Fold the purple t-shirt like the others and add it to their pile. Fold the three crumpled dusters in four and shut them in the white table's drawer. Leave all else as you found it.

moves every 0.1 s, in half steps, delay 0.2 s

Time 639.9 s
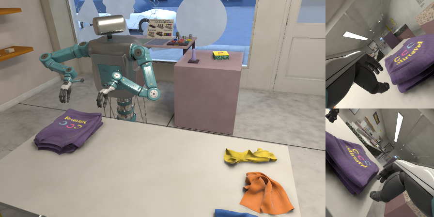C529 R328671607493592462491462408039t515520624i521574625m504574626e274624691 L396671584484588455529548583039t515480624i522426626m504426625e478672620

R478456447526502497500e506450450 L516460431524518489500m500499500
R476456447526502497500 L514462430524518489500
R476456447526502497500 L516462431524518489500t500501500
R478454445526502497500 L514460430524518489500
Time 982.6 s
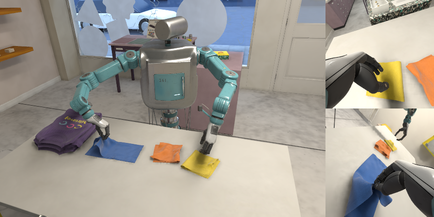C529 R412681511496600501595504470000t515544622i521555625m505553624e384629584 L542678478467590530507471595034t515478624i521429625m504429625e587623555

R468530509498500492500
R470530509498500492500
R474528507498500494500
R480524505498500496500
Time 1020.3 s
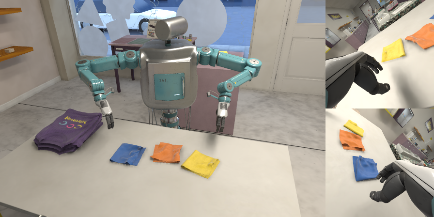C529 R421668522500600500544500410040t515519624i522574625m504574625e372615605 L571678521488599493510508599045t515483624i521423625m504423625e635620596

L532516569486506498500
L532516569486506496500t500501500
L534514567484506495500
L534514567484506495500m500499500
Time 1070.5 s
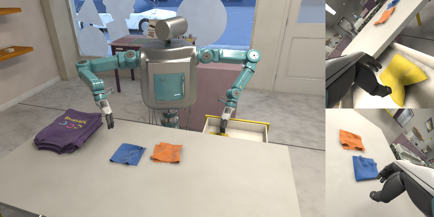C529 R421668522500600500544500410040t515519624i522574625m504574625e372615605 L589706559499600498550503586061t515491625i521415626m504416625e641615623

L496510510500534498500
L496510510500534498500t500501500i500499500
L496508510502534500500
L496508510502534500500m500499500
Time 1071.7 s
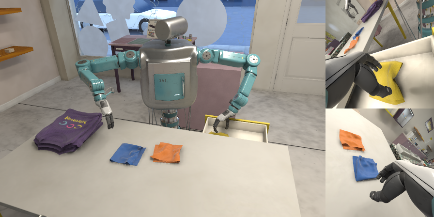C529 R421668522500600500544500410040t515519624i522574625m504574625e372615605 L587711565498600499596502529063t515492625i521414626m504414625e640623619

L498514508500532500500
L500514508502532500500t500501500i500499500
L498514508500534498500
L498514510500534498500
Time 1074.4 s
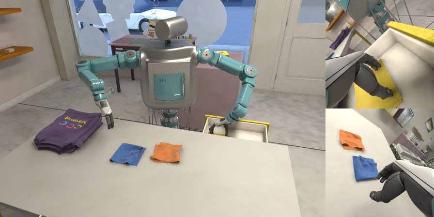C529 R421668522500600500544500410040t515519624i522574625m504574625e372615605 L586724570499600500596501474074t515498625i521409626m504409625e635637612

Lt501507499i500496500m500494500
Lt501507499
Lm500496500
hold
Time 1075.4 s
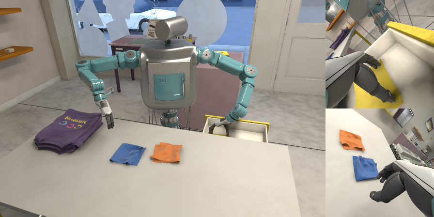C529 R421668522500600500544500410040t515519624i522574625m504574625e372615605 L586724570499600500596501474091t515508624i522403626m504401625e635637612

Lt501503499i499495499m500494500
Li499496499
Lt501504498i499494498m500494499
L500502502i500497499
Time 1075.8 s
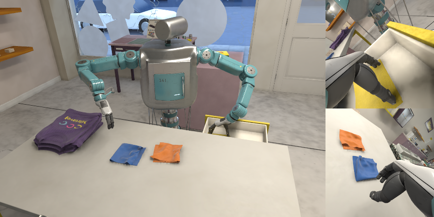C529 R421668522500600500544500410040t515519624i522574625m504574625e372615605 L586724570499600500596501474096t515510624i521399626m504395625e635637612

Lt500503499
Li501501500m501499499
Lt499499501m501500500
Lt499497501m501502500
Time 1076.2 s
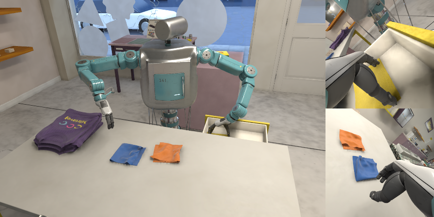C529 R421668522500600500544500410040t515519624i522574625m504574625e372615605 L586725570499600500596501474096t516514622i521394624m504390625e635637612

Lm500503501
Lt500498501m500504501
hold
Lm500503500
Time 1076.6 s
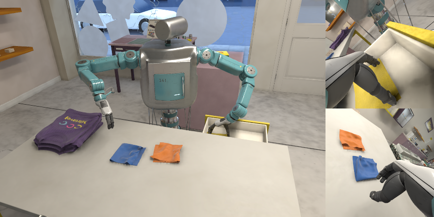C529 R421668522500600500544500410040t515519624i522574625m504574625e372615605 L586725570499600500596501474096t515512623i522395624m504393625e635637612

Lm499503500
hold
hold
Lm500501501
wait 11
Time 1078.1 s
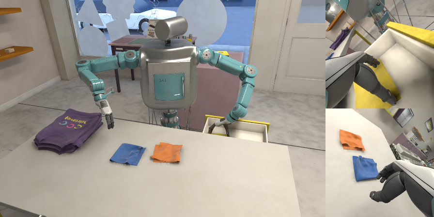C529 R421668522500600500544500410040t515519624i522574625m504574625e372615605 L586724570499600500596501474096t515511623i522395624m504395625e635637612

Lm501500500
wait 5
Lm499500500
hold
hold
hold
hold
L500488500500498500500t500499500m500501499
L500474500t500498501i500501501m500502500
L500468500500496500500t500495501i499509501m500503500
L500468500t500498501i500502501
L498468498500496500500
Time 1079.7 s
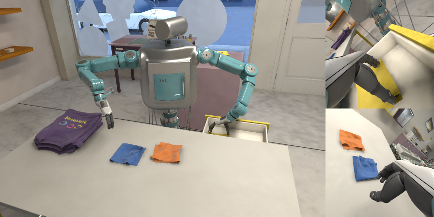C529 R421668522500600500544500410040t515519624i522574625m504574625e372615605 L586721570499600500597501475096t515510624i522396625m504396625e636635613

L498468496500496500500t500499500i500498500m500502500
L494466492500488500500t500499500
L492462486502478500500t500498500i500502500m500503500
L491462484502472500500t500497501i500501500m500501500
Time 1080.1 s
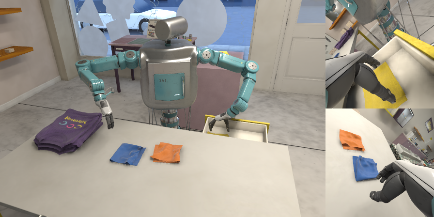C529 R421668522500600500544500410040t515519624i522574625m504574625e372615605 L586713569499600500598501480093t515507624i521399626m504399625e638630615

L491462482500472500500t500490502i500505501m500503500
L489460482500474500500t500498500i500502500m500501500
L489460482500474500500t500492501i500505501m500504500
L489462480500472500500t500504499i500499499m500502500
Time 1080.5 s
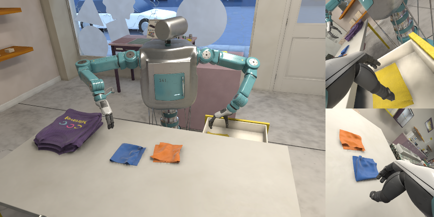C529 R421668522500600500544500410040t515519624i522574625m504574625e372615605 L583705566500600501600500500084t515501626i521403626m504401625e639624616

L489462480500472500500t500500499i500502499m500504500
L485462479500474500500
L481466475498474500500t500495500i500503500m500503500
L471474467498472500500t500481501i500511502m500508500
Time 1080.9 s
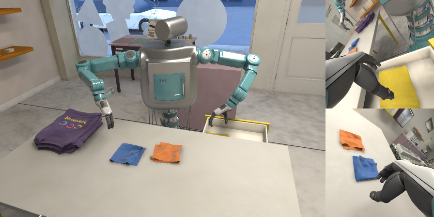C529 R421668522500600500544500410040t515519624i522574625m504574625e372615605 L581696561500600501598500520081t515501625i521405625m504405625e640620618

L459480463500470500500t500498500i500503500m500503500
L451484456500468500500t500495500i500505500m500502500
L448486452500468500500t500506499i500495499
L448488452500468502500t500502499i500498499m500501500
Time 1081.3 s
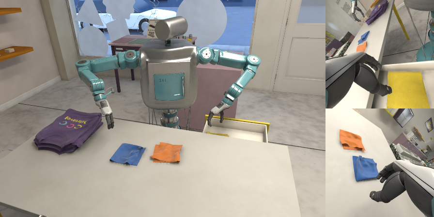C529 R421668522500600500544500410040t515519624i522574625m504574625e372615605 L573692553500600500591500541068t515493625i521411626m504410625e639624614

L448488454500468502500t500495500i500503500m500504500
L448488454500468500500t500500499i500500499m500501500e474542453
L446488452500468500500t500491500i500506501m500504500e468542447
L446488452500468500500t500502500i500502500m500501500
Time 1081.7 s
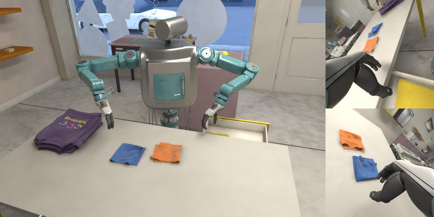C529 R421668522500600500544500410040t515519624i522574625m504574625e372615605 L563689545500600500581500559066t515492625i521411625m504412625e636632608

L446490452500468500500t499500500i500503500m500503500
L446490452498468500500t500503500
L444492454498470500500i500501500m500501500
L442496454500476500500
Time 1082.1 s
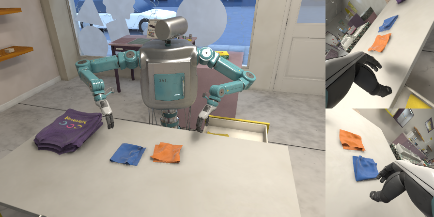C529 R421668522500600500544500410040t515519624i522574625m504574625e372615605 L550687533500600500562500578062t515491625i521414625m504414625e624644593

L438502454500480500500
L434506452498482500500
L432506452498482500500
L432506454498482500500
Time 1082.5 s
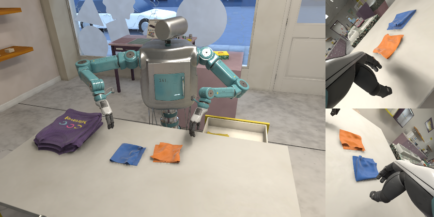C529 R421668522500600500544500410040t515519624i522574625m504574625e372615605 L538687524500600501550500587062t515492625i521415626m504415625e614650584

L432508454498482500500
L434508454498482500500t500496500i500503500m500502500
L434508454500482500500t500499500i500501500m500501500
L432508452498482500500t500495500i500503500m500502500
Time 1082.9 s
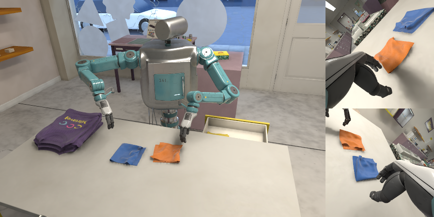C529 R421668522500600500544500410040t515519624i522574625m504574625e372615605 L523688514500600500538500593062t515492625i521415626m504415625e597654574

L432508452498482500500t500501500i500499500m501500500
L434506452498482500500m500499500e417484471
L437506456498482500500m500499500
L461504473
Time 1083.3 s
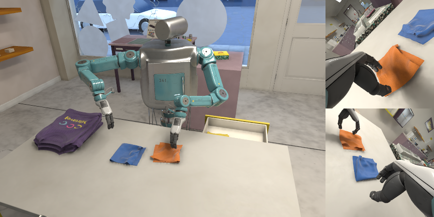C529 R421668522500600500544500410040t515519624i522574625m504574625e372615605 L509690504500600500525500597058t515489625i521417626m504416625e578655567

hold
hold
hold
L504512500
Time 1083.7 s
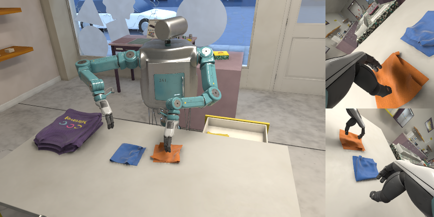C529 R421668522500600500544500410040t515519624i522574625m504574625e372615605 L502690499500600499519501598060t515491625i521416626m504415625e567652564

L506520498
L508522498
L508520498
L506518500
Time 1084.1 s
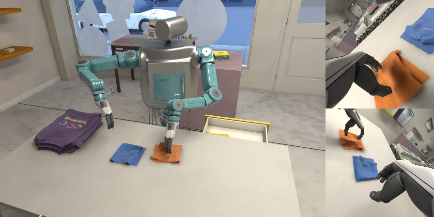C529 R421668522500600500544500410040t515519624i522574625m504574625e372615605 L503694499500600499519501598060t515491625i521416626m504415625e568653565

L504516500
L500512500
L500510500
L500508500
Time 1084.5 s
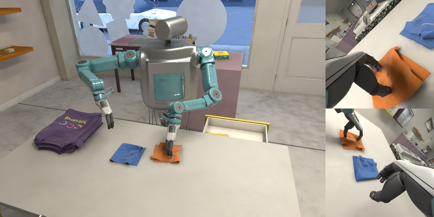C529 R421668522500600500544500410040t515519624i522574625m504574625e372615605 L504697499500600499519501598060t515491625i521416626m504415625e569654565

L500508500
hold
hold
hold
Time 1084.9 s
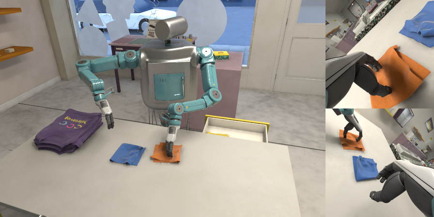C529 R421668522500600500544500410040t515519624i522574625m504574625e372615605 L504698499500600499519501598060t515491625i521416626m504415625e568655566

L512502502m500501500
L524502503
L530502503
L530502503
L528502503500502500500t499500500
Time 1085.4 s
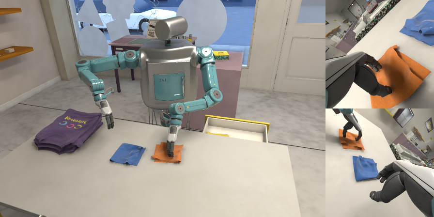C529 R421668522500600500544500410040t515519624i522574625m504574625e372615605 L507698499500600499519501598060t516491625i521416626m504416625e572656567

L528502503
L530502503t499500499
L528502503502502500500
L528502501
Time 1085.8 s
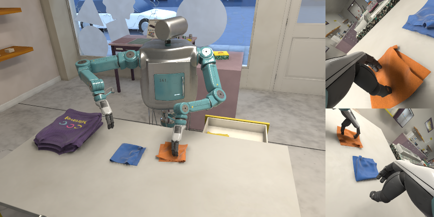C529 R421668522500600500544500410040t515519624i522574625m504574625e372615605 L513698500500600499520501598060t515491625i521416626m504416625e577656568

L528502503t499500500e528496503
L530502503
L528502503500502500500t500500501
L528502503
